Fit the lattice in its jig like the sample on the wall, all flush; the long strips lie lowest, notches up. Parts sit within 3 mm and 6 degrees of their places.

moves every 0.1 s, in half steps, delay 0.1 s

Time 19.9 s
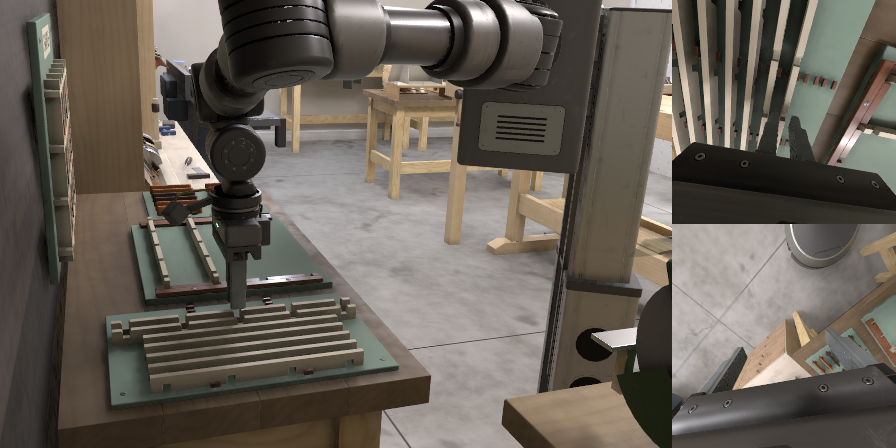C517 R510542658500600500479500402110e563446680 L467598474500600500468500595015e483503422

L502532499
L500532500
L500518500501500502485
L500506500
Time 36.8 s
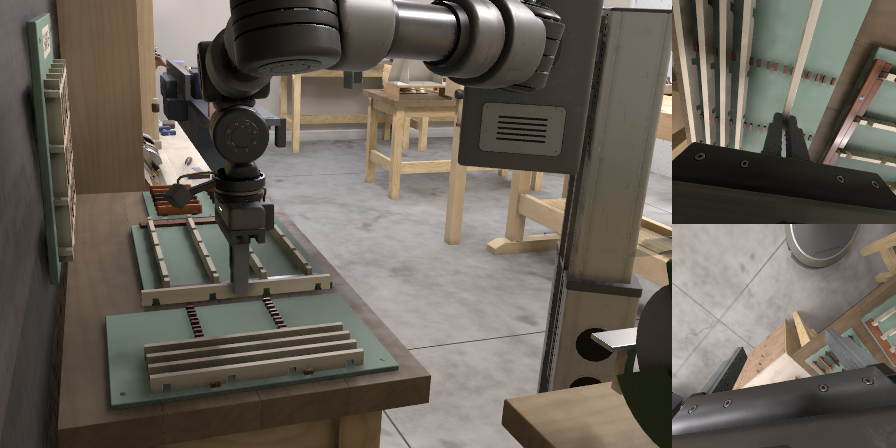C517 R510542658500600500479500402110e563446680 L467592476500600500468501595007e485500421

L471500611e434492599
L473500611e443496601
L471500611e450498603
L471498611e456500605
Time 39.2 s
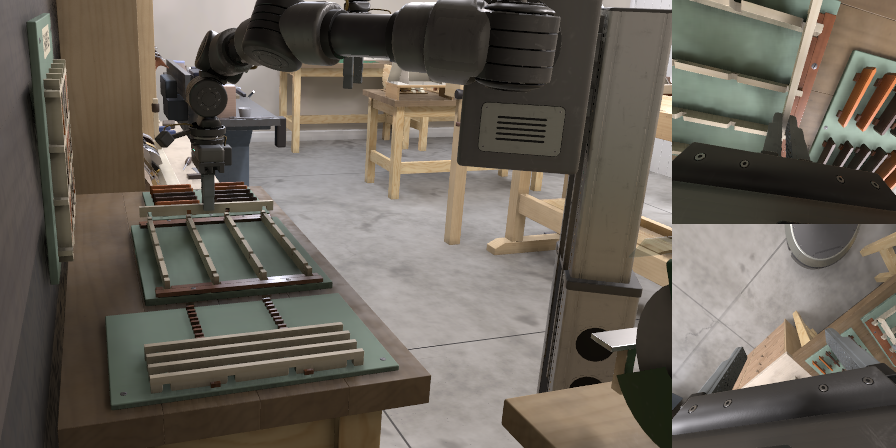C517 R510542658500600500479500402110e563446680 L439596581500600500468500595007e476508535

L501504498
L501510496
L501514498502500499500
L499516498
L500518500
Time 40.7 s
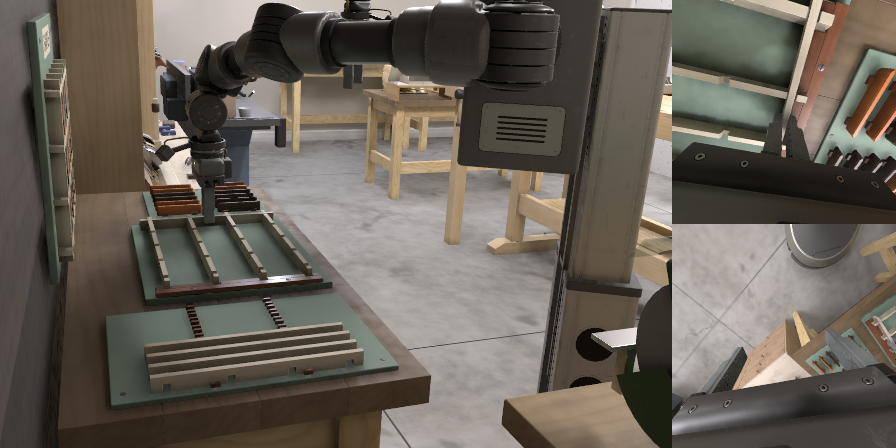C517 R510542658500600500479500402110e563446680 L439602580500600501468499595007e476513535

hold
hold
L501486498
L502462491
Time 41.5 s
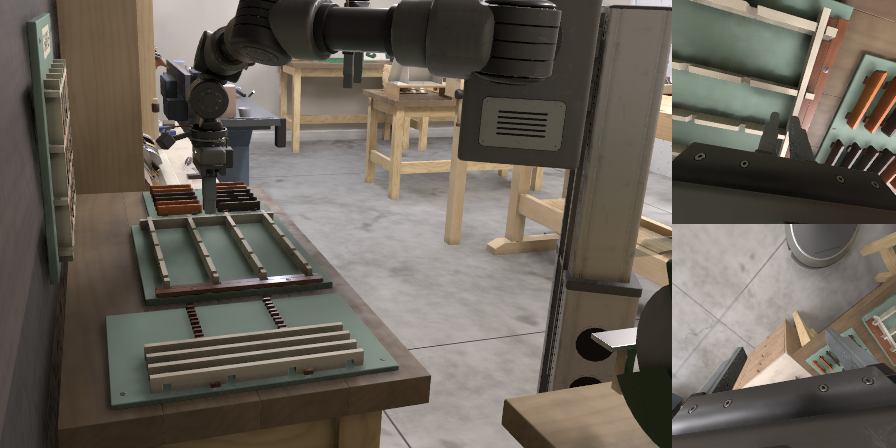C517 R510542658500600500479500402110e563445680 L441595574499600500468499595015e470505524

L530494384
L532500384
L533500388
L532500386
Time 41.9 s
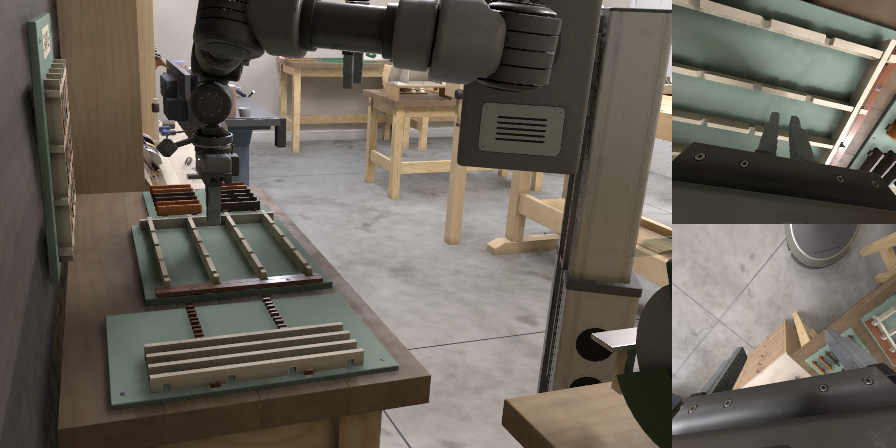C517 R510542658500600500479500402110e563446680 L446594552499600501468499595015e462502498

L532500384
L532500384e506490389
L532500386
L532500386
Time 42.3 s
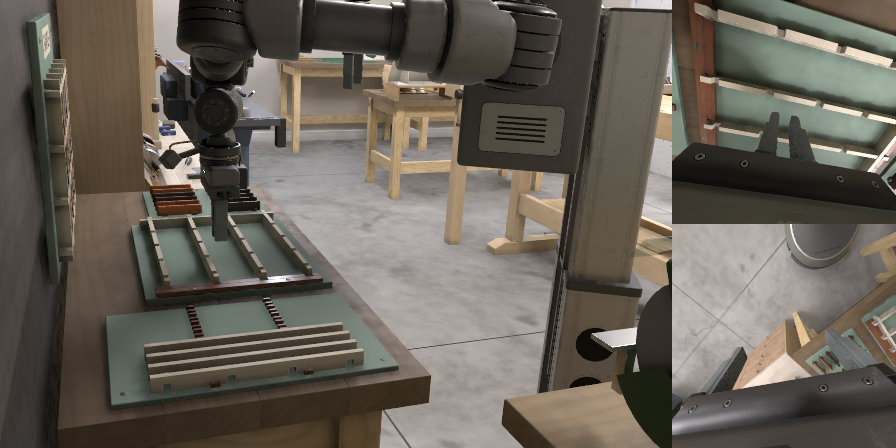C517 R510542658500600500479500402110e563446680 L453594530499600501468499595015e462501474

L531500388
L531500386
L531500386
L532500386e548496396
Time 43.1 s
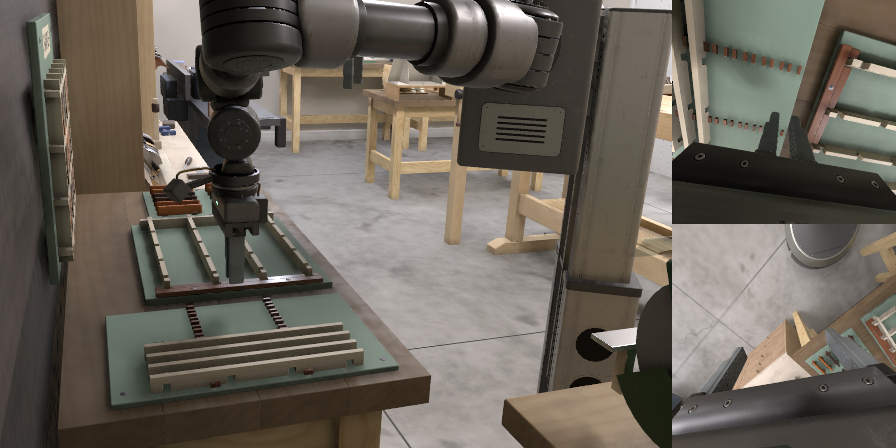C517 R510542658500600500479500402110e563447680 L465594484499600501468499595015e478501430

L530502393e582508411
L527506402
L521514425
L513522452
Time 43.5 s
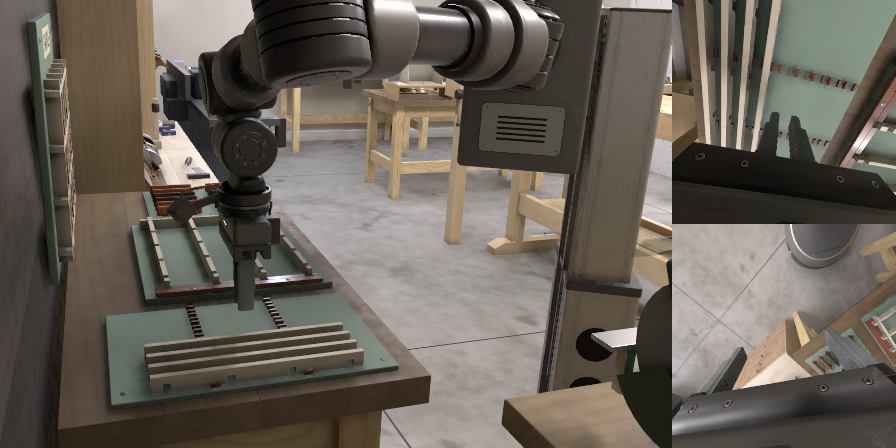C517 R510542658500600500479500402110e563446680 L471595463500600501468499595015e494502412

L507522475
hold
hold
hold
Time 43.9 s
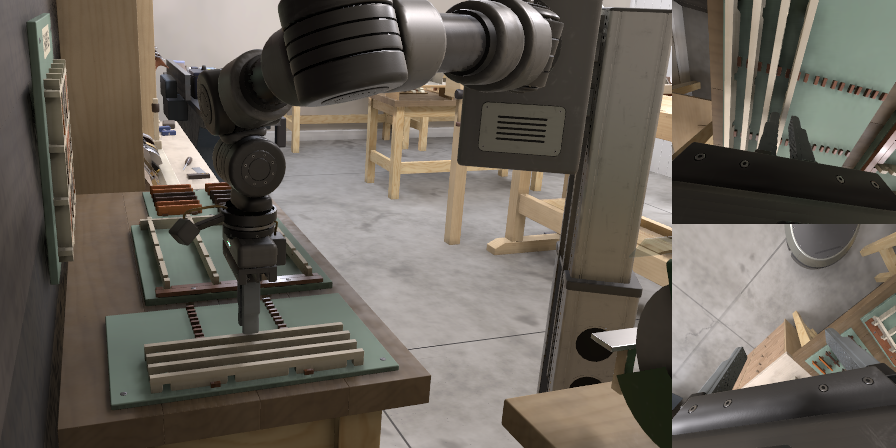C517 R510542658500600500479500402110e563446680 L473598456500600500468500595015e499505407

hold
L500518500
L498534501
L500534500
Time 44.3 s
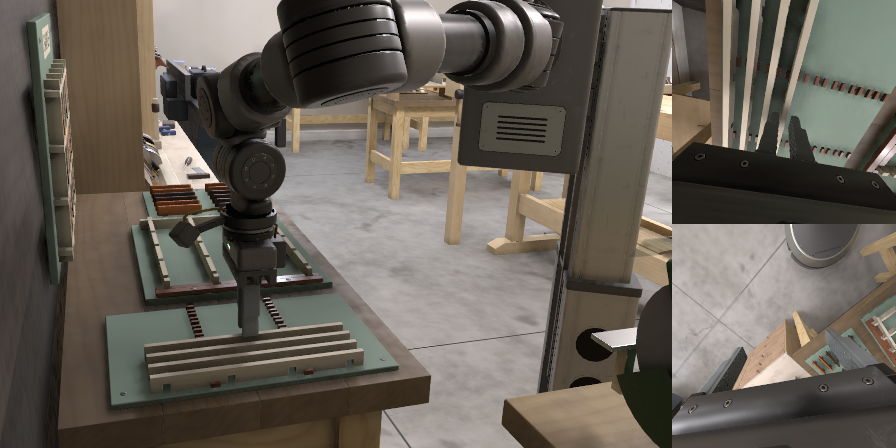C517 R510542658500600500479500402110e563446680 L473600456500600500468500595015e499505408

L500518500
L500506500500500500500
hold
hold
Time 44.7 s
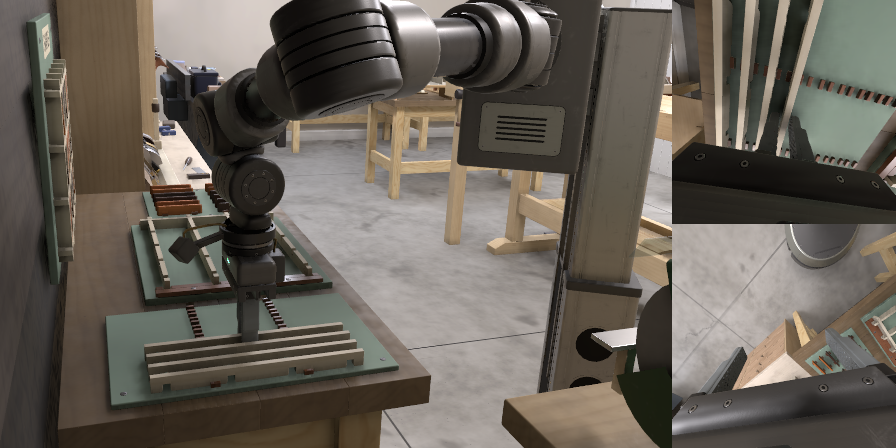C517 R510542658500600500479500402110e563446680 L473604456500600500468500595015e498507408

L500500500500500500485
hold
hold
hold
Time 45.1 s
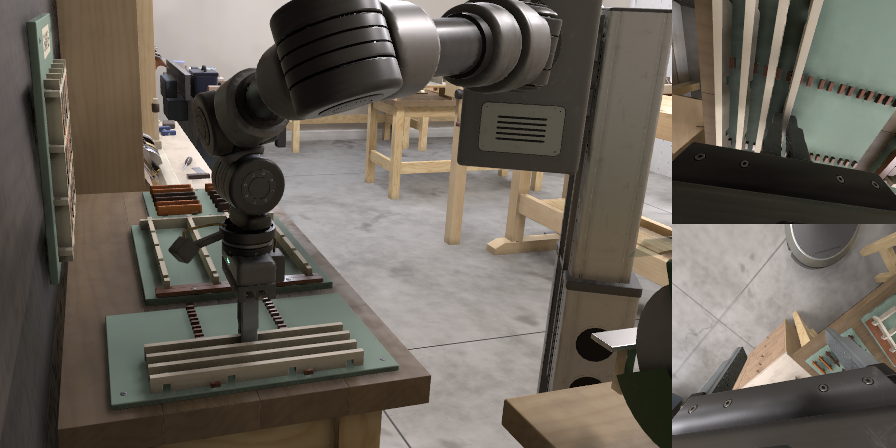C517 R510542658500600500479500402110e563446680 L473604456500600500468500595008e498507408

L500496500
L500476500
L498452507
L491444534
L484452565e450468542
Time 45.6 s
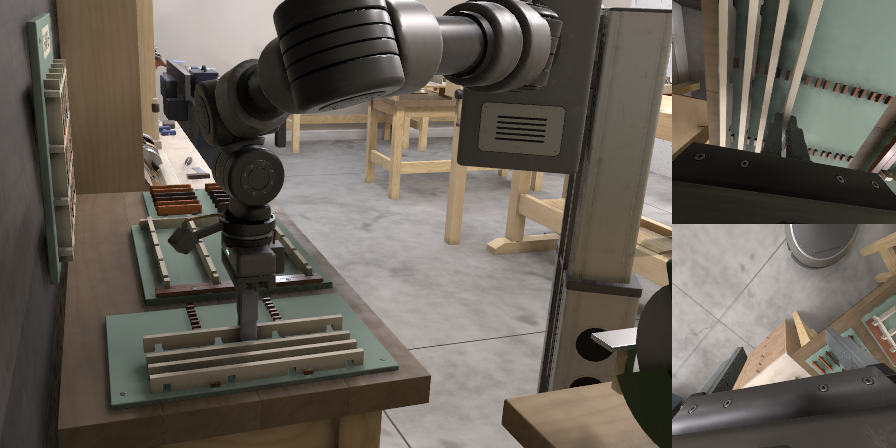C517 R510542658500600500479500402110e563446680 L472600456500600500468500595007e499505408

L476472593e423472571
L471488605e416480588
L471498611
L473500611
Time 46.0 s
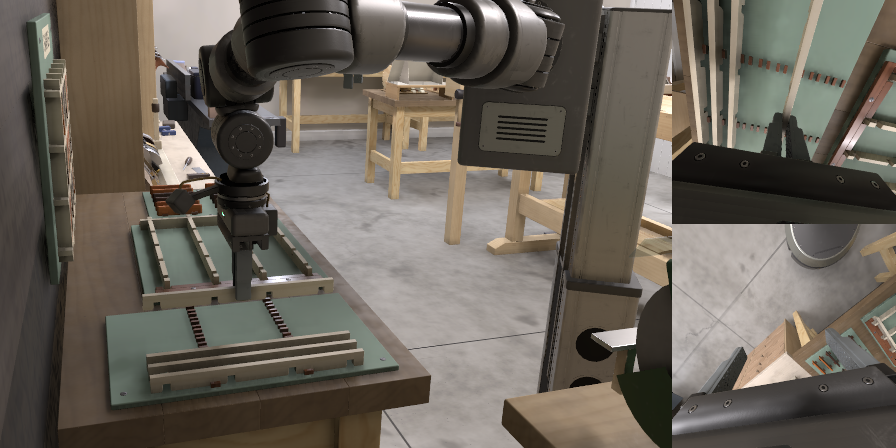C517 R510542658500600500479500402110e563446680 L468593472500600500468500595007e486500420

L473500611
L471500611
L471500611
L471500611e455496608
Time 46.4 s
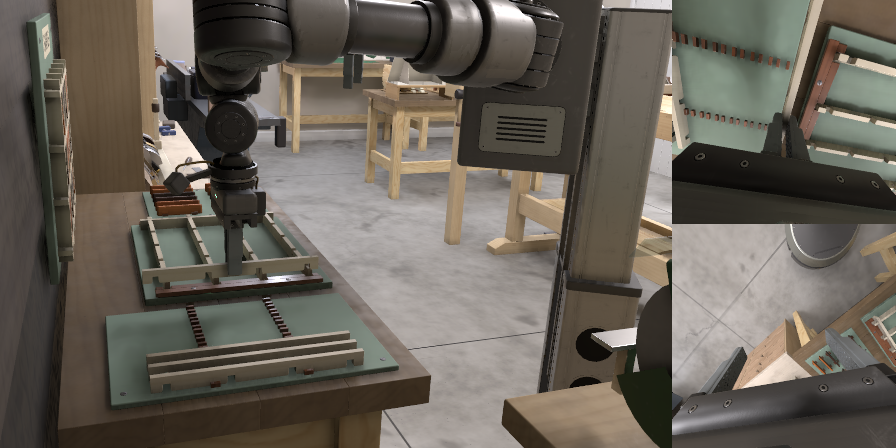C517 R510542657500600500479500402110e563446680 L463593494500600500468500595007e472500440

L471498611e462494610
L473498611e469498605
L473498611e475502606
L472500609e482506606
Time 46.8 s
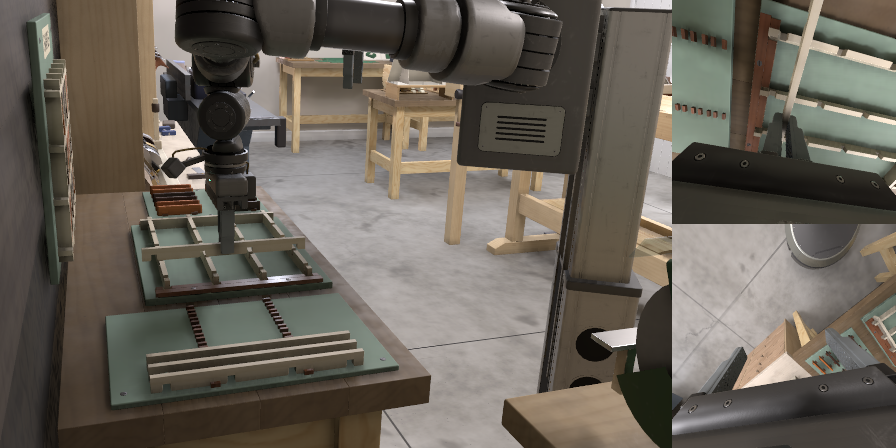C517 R510542658500600500479500402110e563446680 L457593516500600500468500595007e464499462

L470500609e489502608
L470500609
L471498611
L472498609
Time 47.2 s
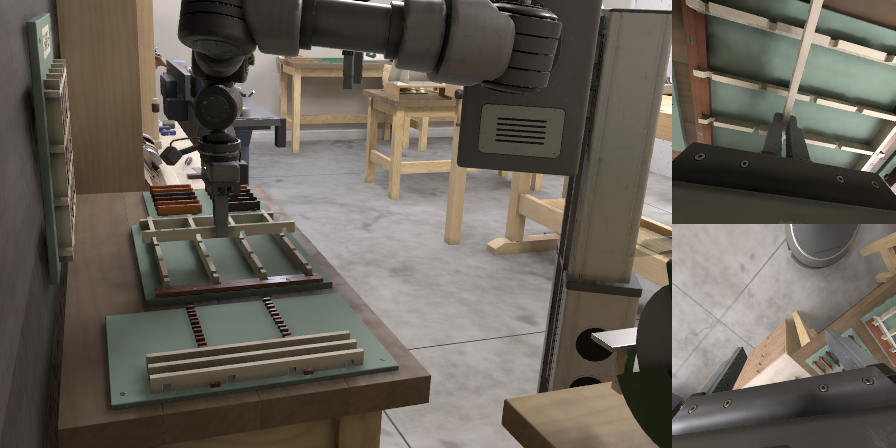C517 R510542658500600500479500402110e564447679 L451593538500600500468500595007e461500484

L475504597
L479510582
L484518559
L490522536
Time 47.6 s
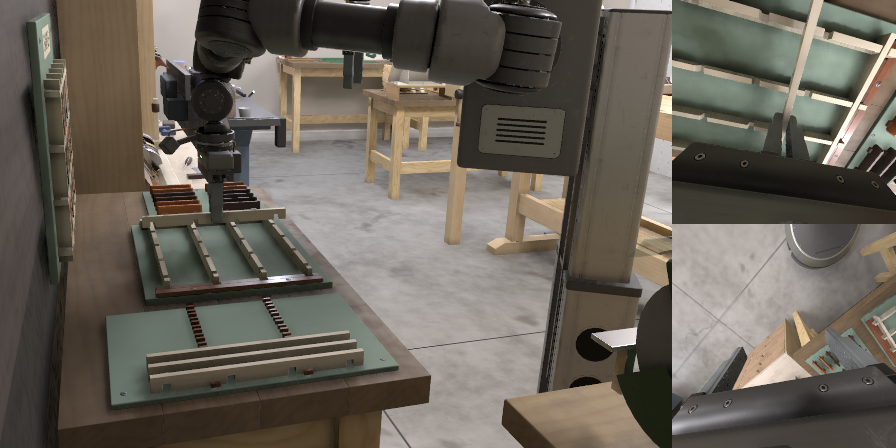C517 R510542658500600500479500402110e564447679 L446594558500600500468500595007e464502504

L496514514
L499506502
hold
hold
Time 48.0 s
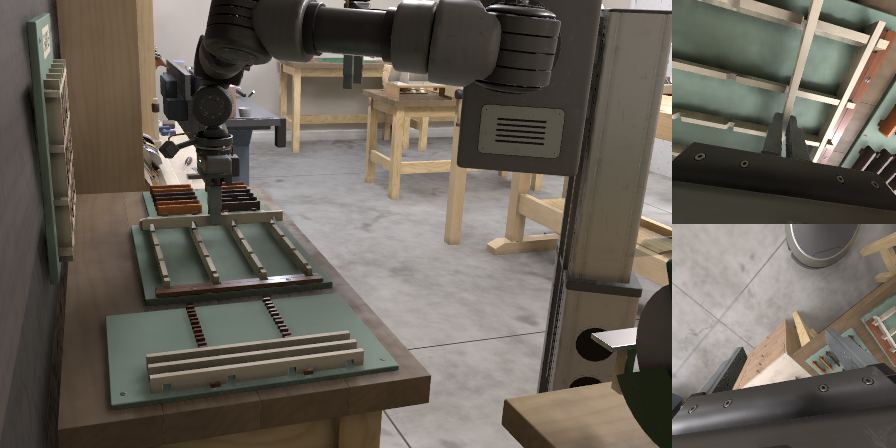C517 R510542658500600500479500402110e564447679 L445597563500600500468500595007e465505510

hold
L500504500
L500510500
L501514498
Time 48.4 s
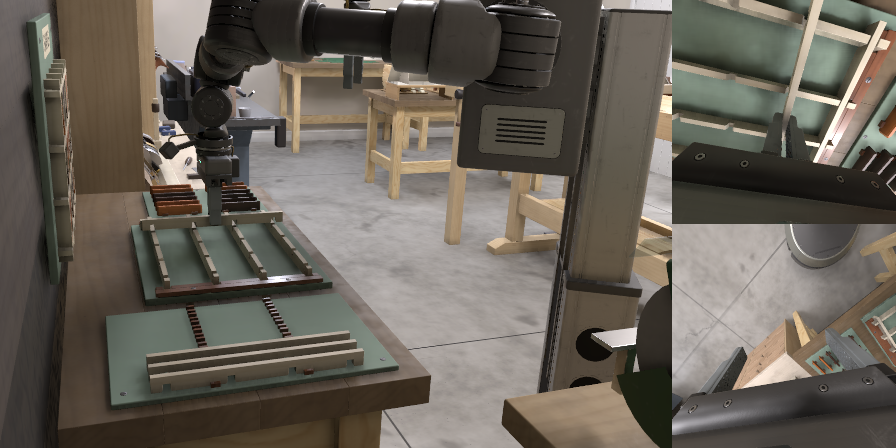C517 R510542658500600500479500402110e564447679 L445597563500600500468500595007e465505510

L501514498
L500516500
L500518500
L500518500
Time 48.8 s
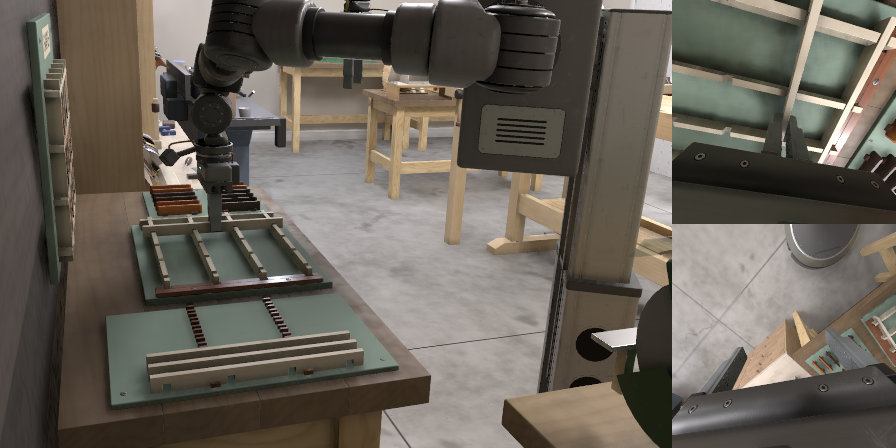C517 R510542658500600500479500402110e564447679 L445601563500600500468500595007e465507510

L500516500
L500510500
hold
hold
L500502500500500500510
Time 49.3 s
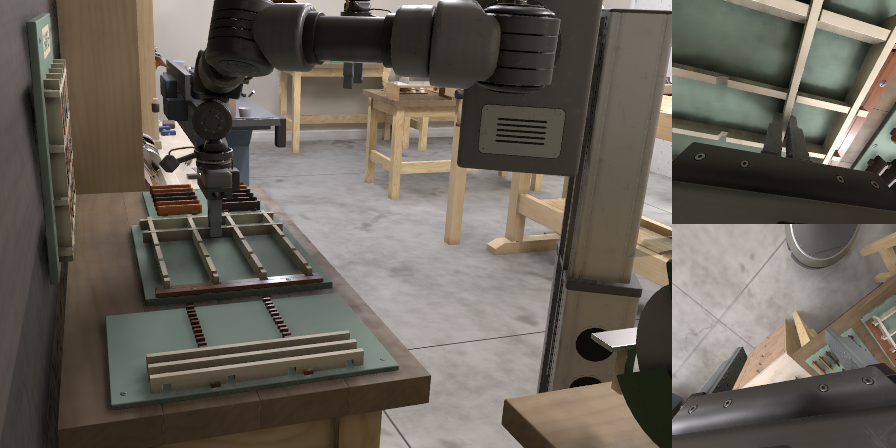C517 R510542658500600500479500402110e564447679 L445603563500600500468500595007e465509510

L500502500500500500508
hold
hold
hold
hold
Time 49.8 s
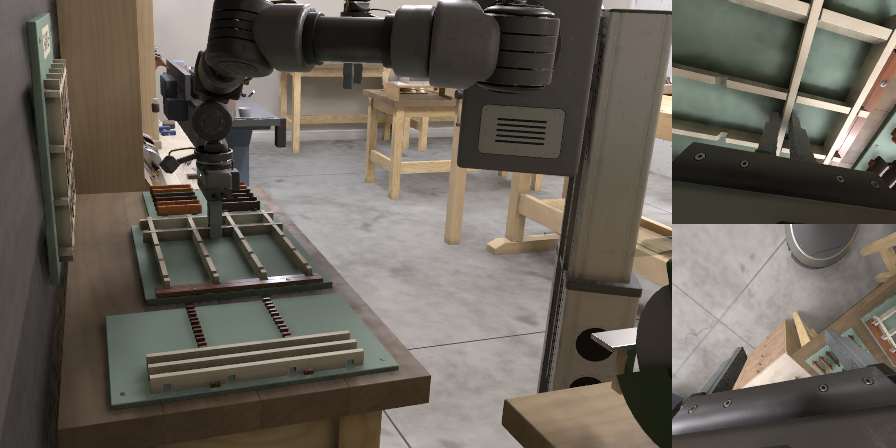C517 R510542658500600500479500402110e564447679 L445603563500600500468500595015e465509510

L501486498
L501462496
L507450475
L517458438e485460429
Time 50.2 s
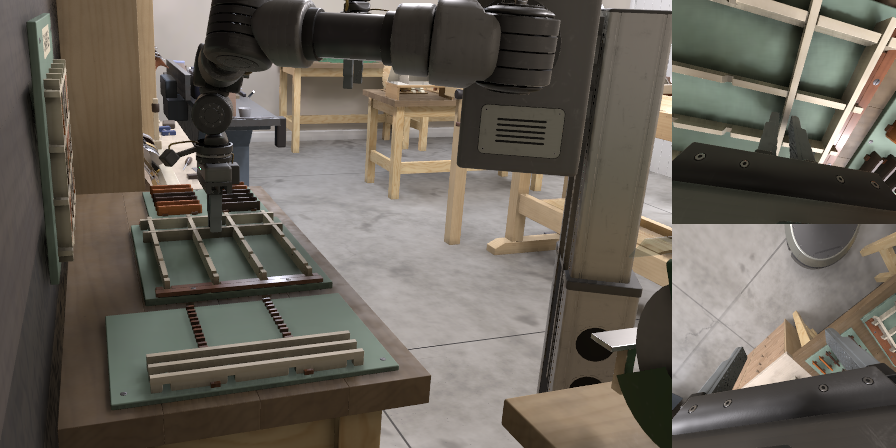C517 R510542658500600500479500402110e564447679 L445599562500600500468500595015e465507509

L526474405
L529490389
L530498384
L532500384
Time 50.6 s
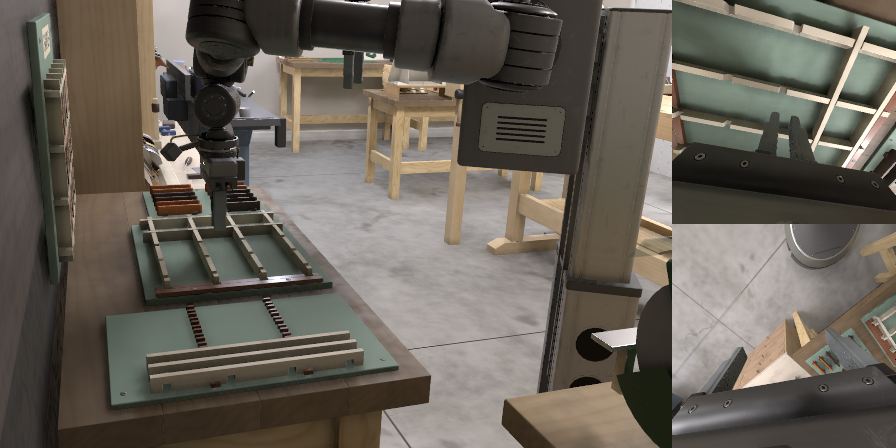C517 R510542658500600500479500402110e563447680 L450594544499600500468500595015e462501492

L532500386
L532500386
L532500384e520492387
L532500384
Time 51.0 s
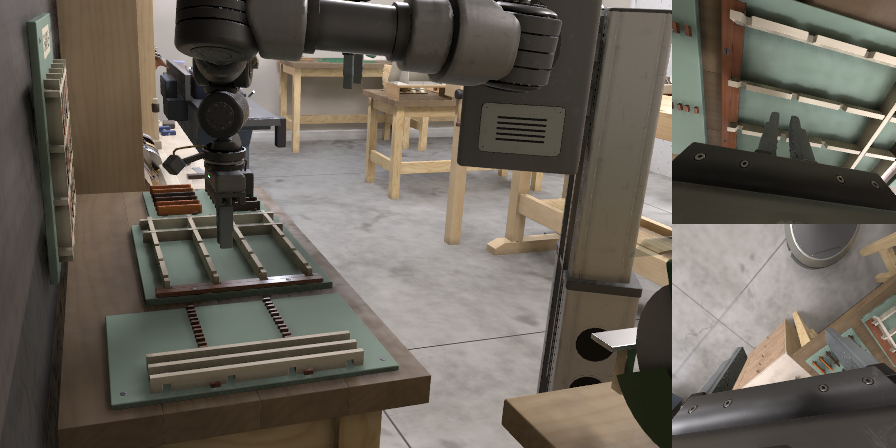C517 R510542658500600500479500402110e563447680 L456594521500600500468499595015e462501468

L531500386
L531500386
L531500386
L531500386
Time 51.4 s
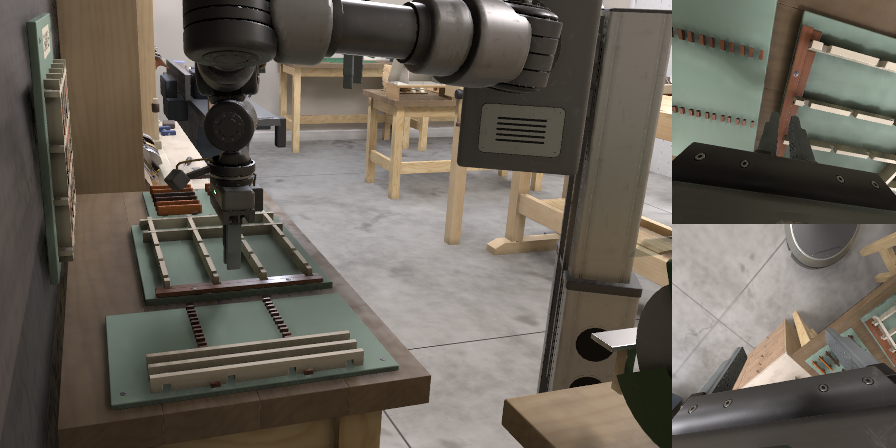C517 R510542658500600500479500402110e563447680 L462594498500600501468499595015e469501446

L532500386e564496395
L531500386
L531500386
L531502386
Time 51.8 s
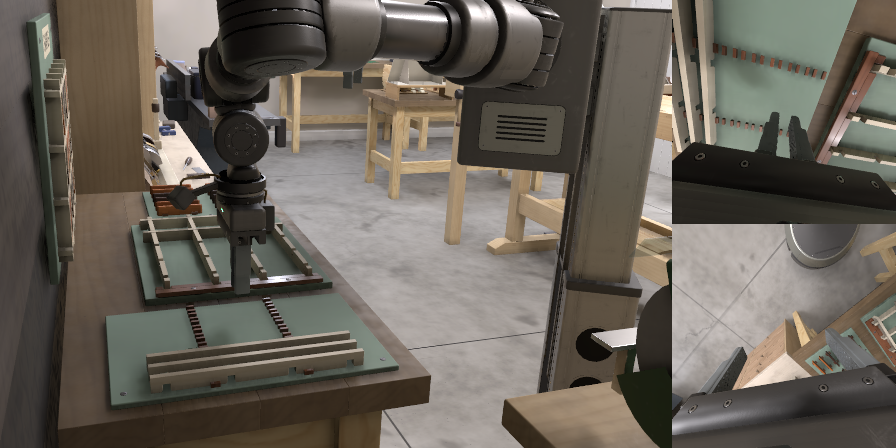C517 R510542658500600500479500402110e563446680 L468594475500600501468499595015e482501424

L530502391
L527506402
L521514423
L512522450
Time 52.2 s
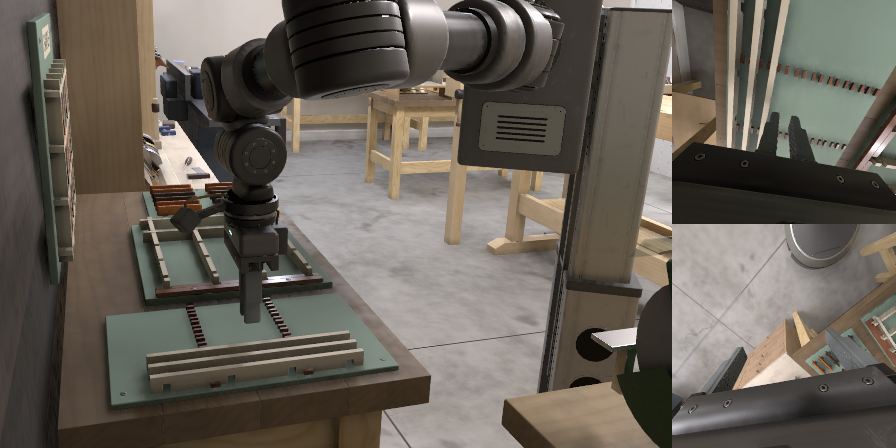C517 R510542658500600500479500402110e563446680 L474595455500600501468499595015e500503407

L507520475
hold
L499502498
L500500500
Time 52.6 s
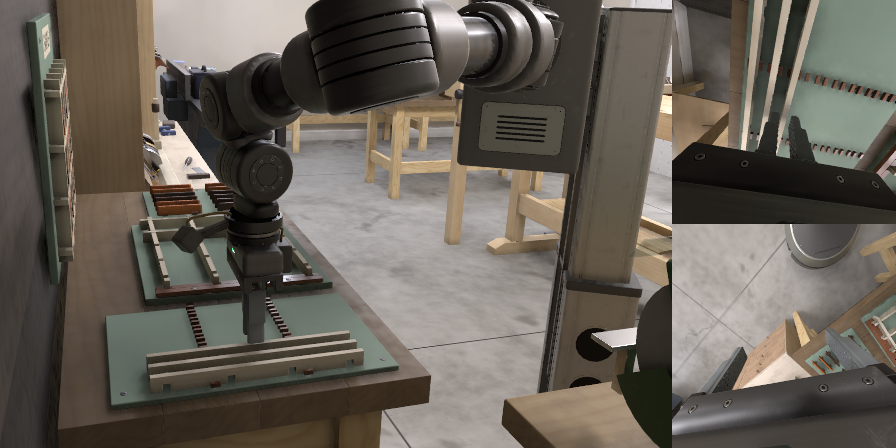C517 R510542658500600500479500402110e563446680 L475598450500600500468500595015e505506403

hold
L500504500
L498518501
L498534501
L498530501
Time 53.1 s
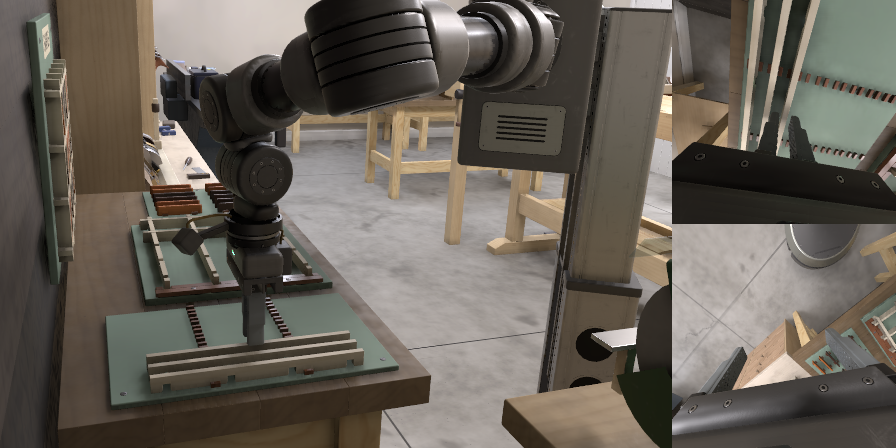C517 R510542658500600500479500402110e563446680 L475600450500600500468500595015e505506403

L500518500
L500506500
hold
hold
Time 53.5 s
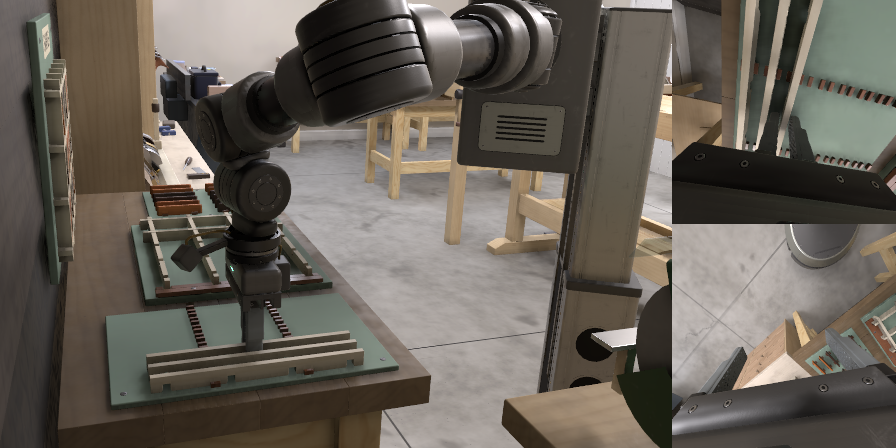C517 R510542658500600500479500402110e563446680 L475604450500600500468500595015e504508404

L500500500500500500485
hold
hold
hold
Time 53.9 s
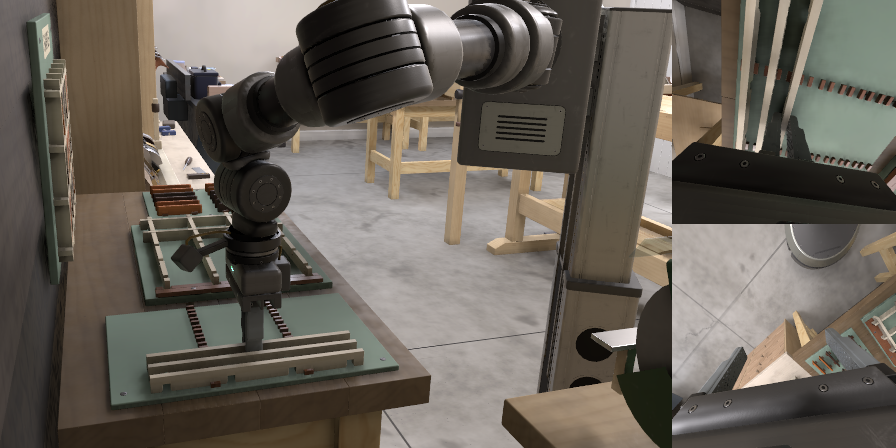C517 R510542658500600500479500402110e563446680 L475604450500600500468500595008e504508404

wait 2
L500486500
L500462500
L497448518e493472506
L490446549
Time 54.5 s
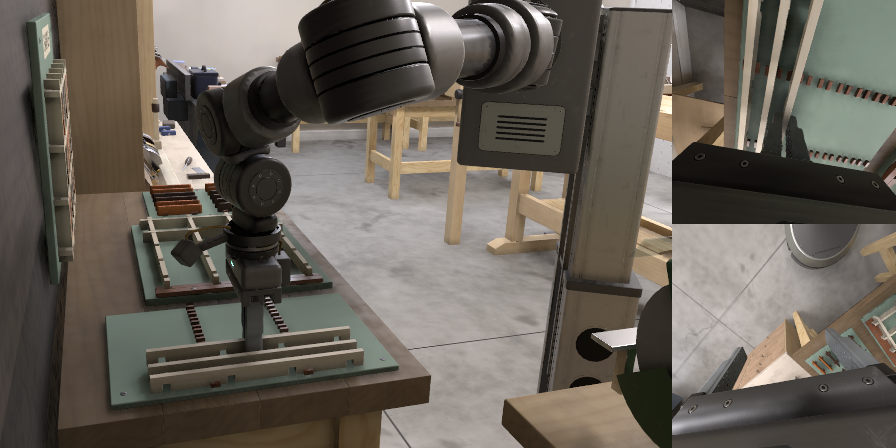C517 R510542658500600500479500402110e563446680 L475601450500600500468500595007e505507403

L480460579
L474480600
L470496609
L471500613
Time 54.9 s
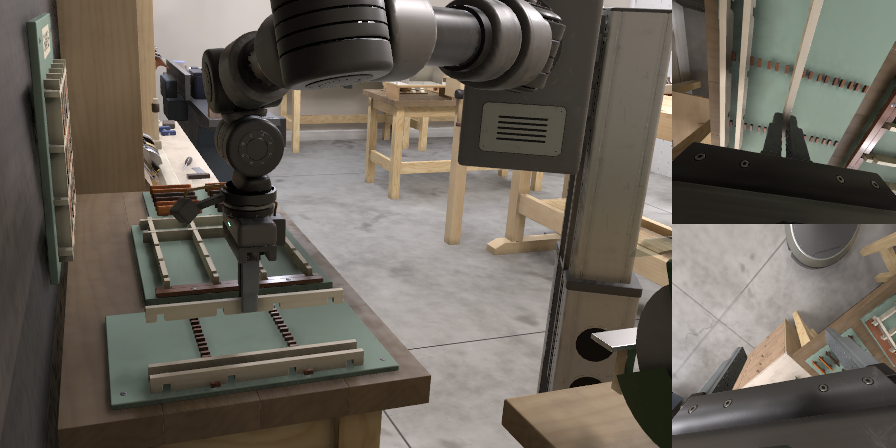C517 R510542658500600500479500402110e563446680 L472593463500600500468500595007e494501412

L473500611
L473498611e426490602
L472498609e435490603
L473500611e442490605
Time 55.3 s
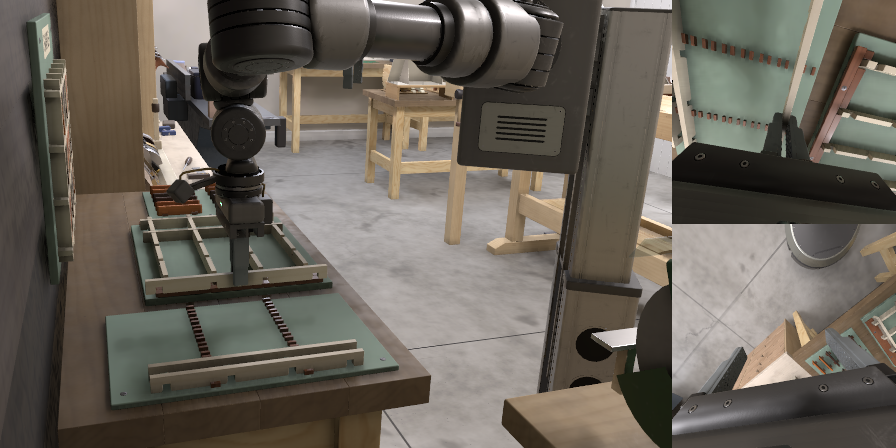C517 R510542658500600500479500402110e563446680 L466593485500600500468500595007e477500431

L473500611e450498605
L473500611
L473500611
L472498609
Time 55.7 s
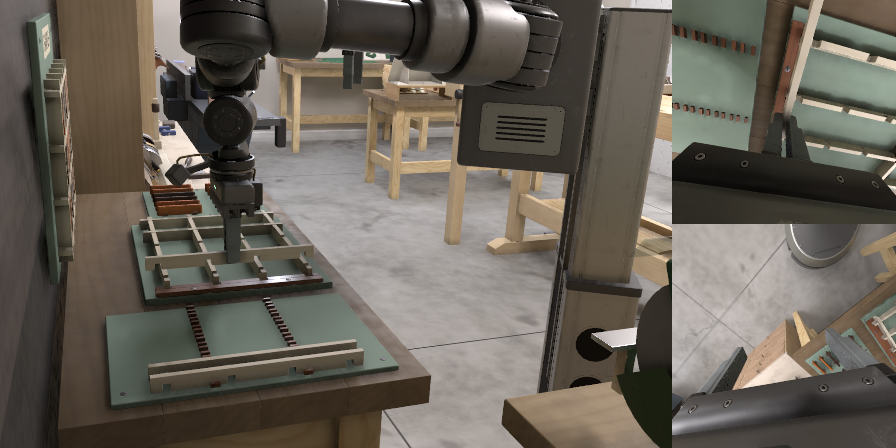C517 R510542658500600500479500402110e563446680 L460593507500600500468500595007e467499452

L472498609
L472500609
L473502604
L477506590e496500591
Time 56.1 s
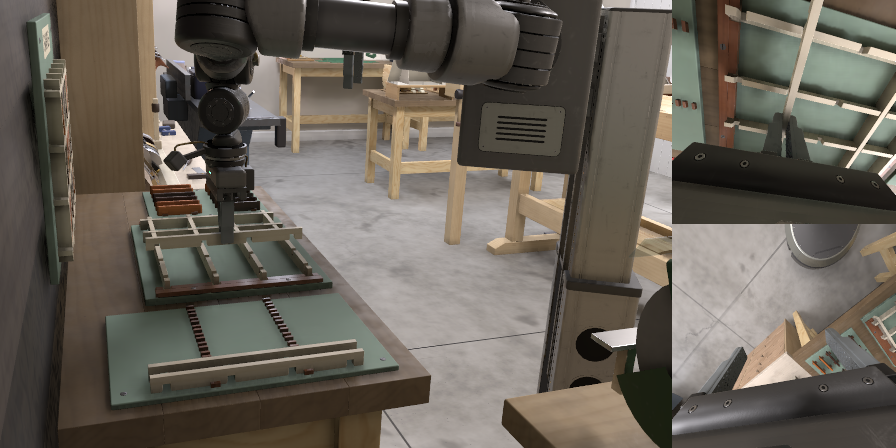C517 R510542658500600500479500402110e563446680 L455593529500600500468500595007e462500474

L483512570e500504575
L489518545e499512546
L492518523
L496514507
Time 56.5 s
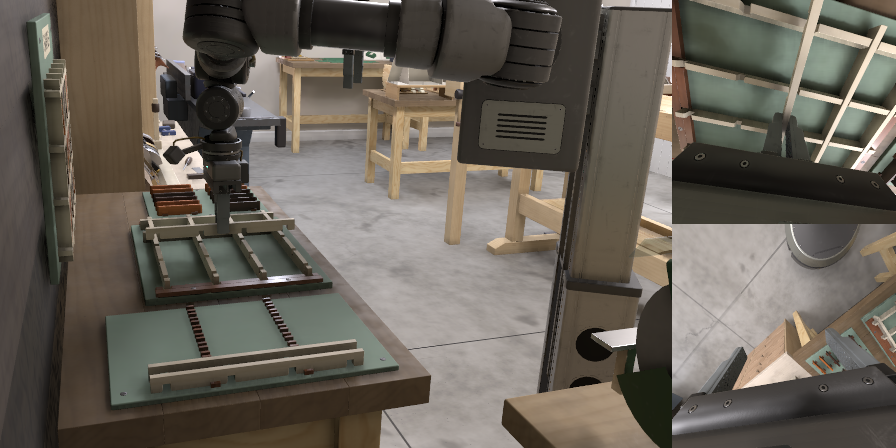C517 R510542658500600500479500402110e563446680 L451595544500600500468500595007e461502489

hold
hold
hold
hold
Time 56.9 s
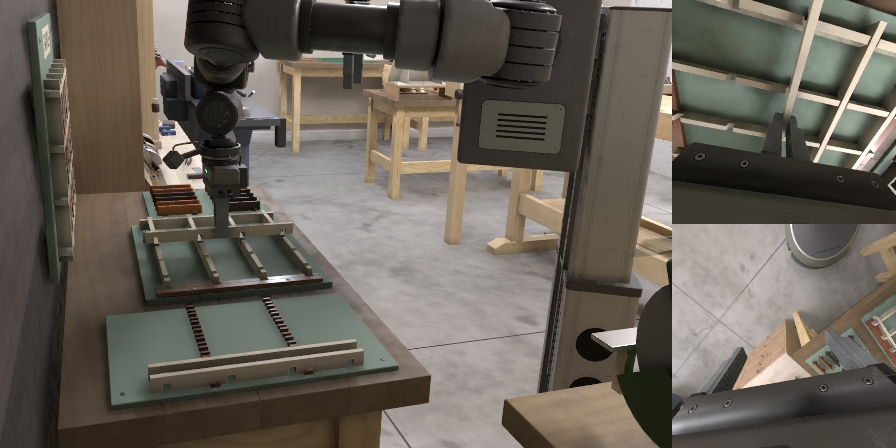C517 R510542658500600500479500402110e563446680 L451597545500600500468500595007e461503490

L502504499
L501510498
L501514498
L499514498
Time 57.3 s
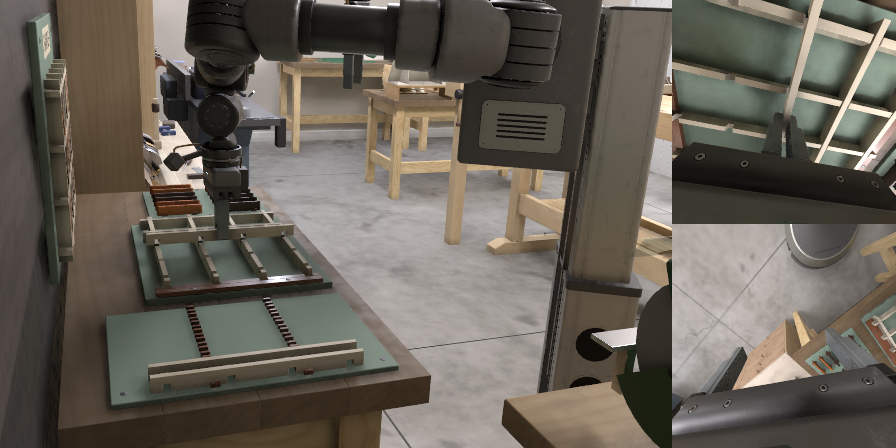C517 R510542658500600500479500402110e563446680 L451598545500600500468500595007e461504490

L500516500
L500518500
L500518500
L500516500
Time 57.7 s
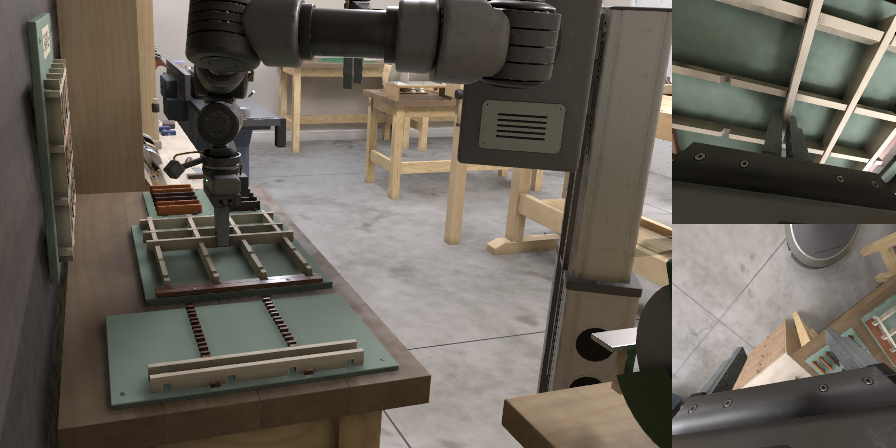C517 R510542658500600500479500402110e563446680 L451602545500600500468500595007e461506491

L500510500
L500504500
hold
hold
L500502500501500502510
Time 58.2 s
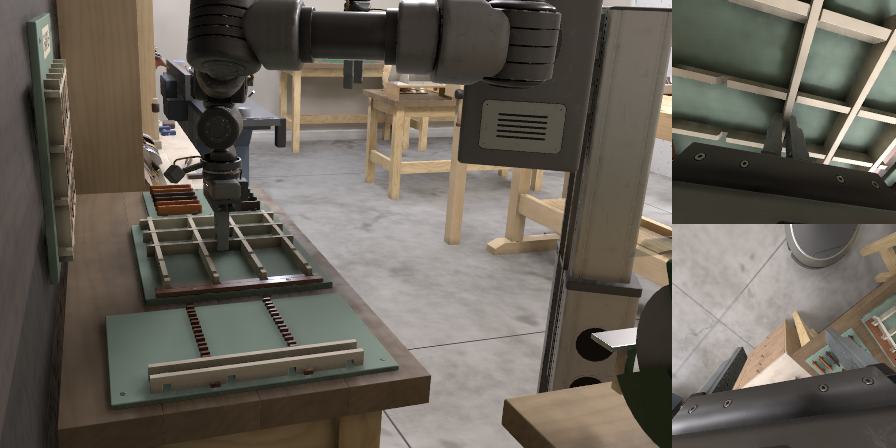C517 R510542658500600500479500402110e563446680 L451603545500600500468500595007e461508491

L500502500501500502508
hold
hold
L501486498
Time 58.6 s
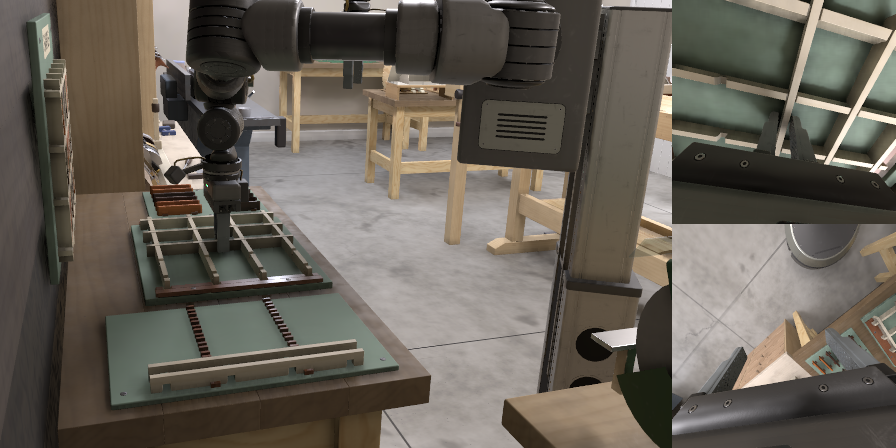C517 R510542658500600500479500402110e563446680 L451603545499600500468500595017e461508491

L501462496
L505450475
L517456438
L524474407
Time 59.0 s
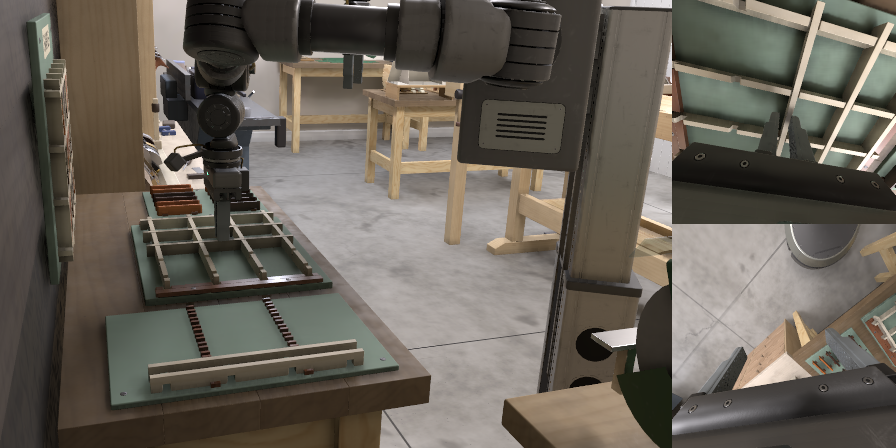C517 R510542658500600500479500402110e563446680 L452597542499600500468499595015e461504488

L529490389499500498500
L530498384e515488389
L530500384
L531500386
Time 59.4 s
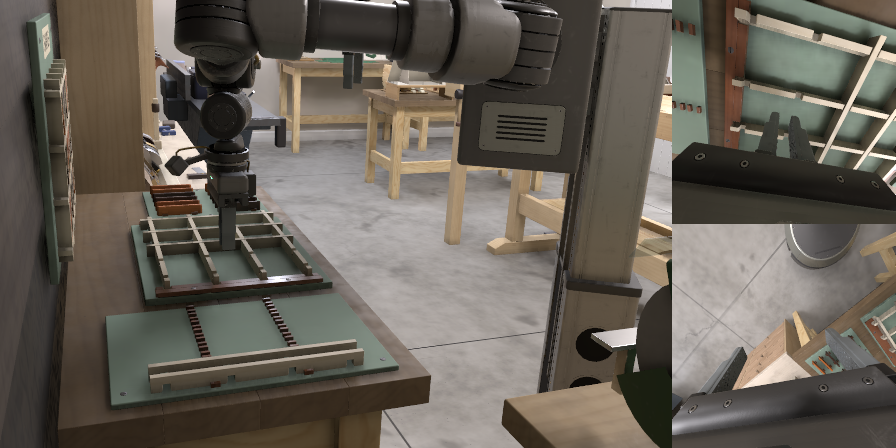C517 R510542657500600500479500402110e563446680 L457594520499600500468499595015e463501468

L531498386
L531500386
L530500384
L530502384e558498393
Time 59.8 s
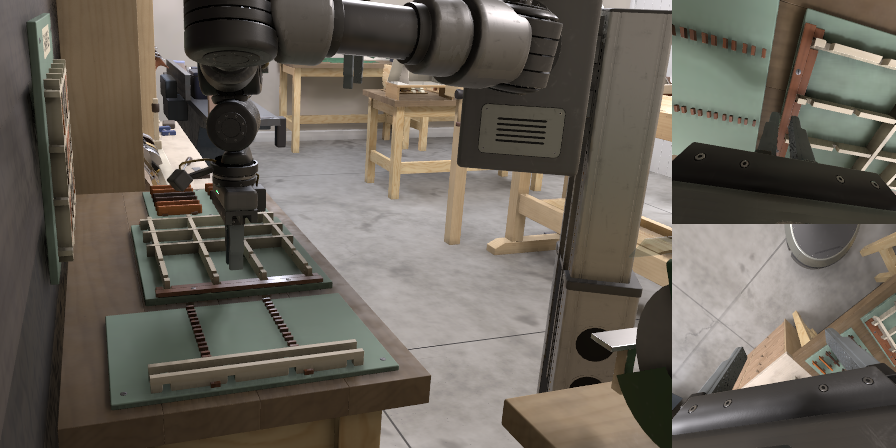C517 R510542658500600500479500402110e564447680 L463594498500600500468499595015e469501445

L530500384e566498394
L531500386e574502398
L531500388e580506405
L531500386
